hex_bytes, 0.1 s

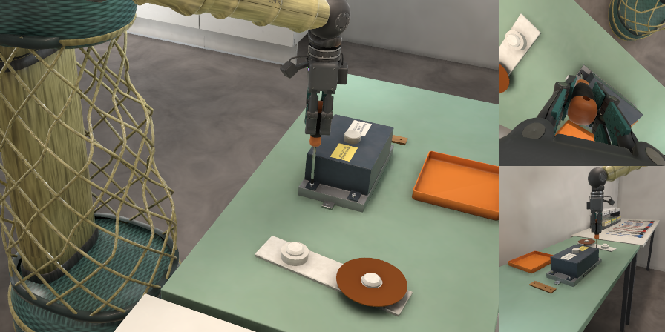R 162 692 1248, 0 100 1, 5 -1 100, 30. Camera 1701, 2 54 84, 100 -3 0

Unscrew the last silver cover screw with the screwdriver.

7FA8028007FF808581CF8
